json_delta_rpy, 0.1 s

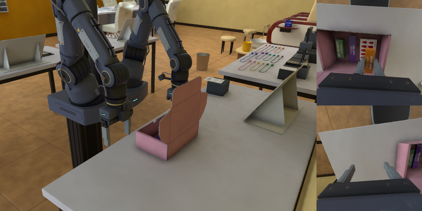R 413 -317 922, 0 0 -100, 4 100 0, 87. L 457 10 900, 0 1 -100, 5 100 0, 25. Base. Camera 969 -885 1409, -51 75 -42, 82 58 3

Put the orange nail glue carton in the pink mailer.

{"left": {"position": {"x": -0.3, "y": -0.7, "z": 0.0}, "grip": 0.18}}
